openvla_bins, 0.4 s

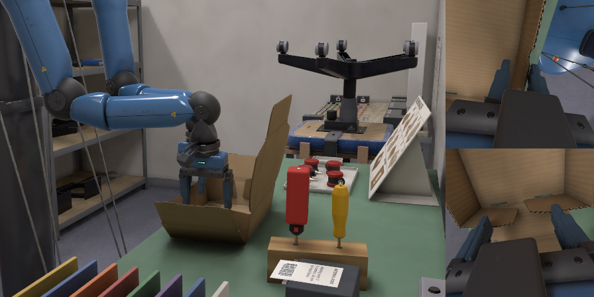R -37 128 1237, 2 96 29, 96 6 -29, 91. L -76 108 1418, -8 100 6, -95 -9 28, 30. Base. Camera 486, 0 -98 -22

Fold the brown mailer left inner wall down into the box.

128 128 128 128 128 128 250 147 80 139 127 104 116 189 128 128 128
